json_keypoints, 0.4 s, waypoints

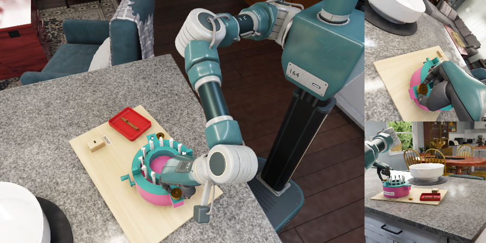R 608 30 109, -2 -6 -100, 47 -88 4, 13, tips 14 28 124, 15 67 125, 7 45 62, -10 43 56, -22 41 51. Base. Camera 785 281 721, -41 -52 -75, -78 62 -1
{"arm": {"points": [609.5, 37.0, 228.5, 599.7, 45.0, 108.0, 615.3, 15.5, 109.4], "thumb": [13.9, 27.6, 124.3], "index": [14.7, 67.3, 125.2], "middle": [6.7, 44.8, 62.5], "ring": [-9.8, 42.8, 55.7], "little": [-21.7, 41.5, 50.9]}, "base": [0.0, 0.0, 0.000]}

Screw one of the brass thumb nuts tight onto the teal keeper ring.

{"arm": {"points": [609.1, 37.0, 228.5, 590.1, 40.0, 108.5, 622.8, 19.3, 109.0], "thumb": [14.0, 24.2, 124.4], "index": [14.7, 69.9, 125.5], "middle": [6.7, 44.8, 64.5], "ring": [-10.1, 42.5, 56.2], "little": [-20.9, 40.6, 51.6]}}
